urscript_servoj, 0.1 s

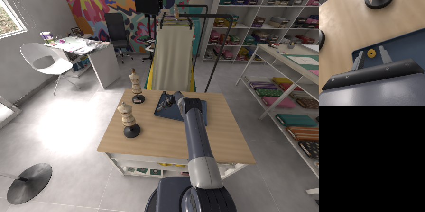R joints -7 84 32 49 59 85, 733 229 794, 13 67 -74, 98 -20 -1, 46. Torso joints 507. Base. Head 6 45. Camera 23 162 1534, 70 7 -71, 10 -100 0
servoj([-0.1241, 1.4585, 0.5627, 0.8474, 1.0370, 1.4784])
rq_move(150)
set_torso([0.507])
set_base([0.000, 0.000, 0.0000])
set_head([0.0984, 0.7936])

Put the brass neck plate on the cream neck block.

servoj([-0.1245, 1.4611, 0.5613, 0.8464, 1.0339, 1.4830])
set_base([0.000, 0.000, -0.0001])
